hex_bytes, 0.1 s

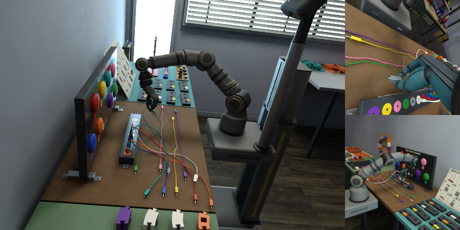R -40 624 1192, -17 99 3, 77 15 -62, 2, tips 14 29 104, 13 49 105, 6 38 54. Base. Camera 734, 6 48 88, 99 -12 0

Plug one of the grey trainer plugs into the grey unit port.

74B82F80D7FC757887FFF801811801800800800800800800800800800
